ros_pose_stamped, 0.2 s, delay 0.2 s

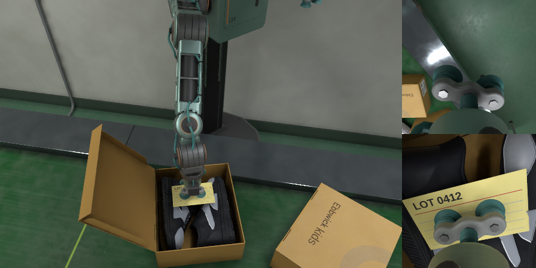R 594 -561 57, 1 0 -100, 47 88 0, 0. L 459 -29 470, 0 0 -100, 0 100 0, 40. Camera 1084 -878 937, -56 40 -72, 57 82 1
right_pose: {position: {x: 0.5940, y: -0.5608, z: 0.0569}, orientation: {x: 0.244, y: 0.970, z: 0.000, w: 0.004}}
right_gripper: {position: 0.0000}
left_pose: {position: {x: 0.4587, y: -0.0287, z: 0.4696}, orientation: {x: 0.000, y: -1.000, z: -0.001, w: 0.001}}
left_gripper: {position: 0.0400}

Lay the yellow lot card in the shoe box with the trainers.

right_pose: {position: {x: 0.5937, y: -0.5608, z: 0.0571}, orientation: {x: 0.245, y: 0.970, z: -0.001, w: 0.004}}
right_gripper: {position: 0.0400}
left_pose: {position: {x: 0.4579, y: -0.0284, z: 0.4700}, orientation: {x: 0.000, y: -1.000, z: 0.000, w: 0.000}}
